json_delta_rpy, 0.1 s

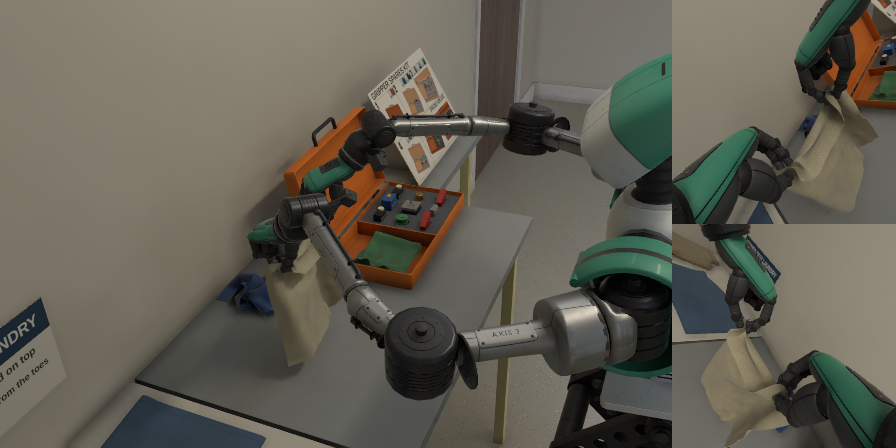R 653 -30 1064, 10 8 -99, 81 57 13, 0, tips 16 42 122, 23 57 125, 7 57 124, -10 43 56, -22 41 51. L 655 125 1056, 11 -7 -99, -87 48 -12, 1, tips 17 -43 122, 23 -59 125, 7 -57 124, -10 -43 56, -22 -42 51. Base. Camera 18 1115 1838, 40 -76 -51, -90 -43 -6

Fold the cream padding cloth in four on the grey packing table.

{"right": {"grip": 0.00}, "left": {"grip": 0.00}}
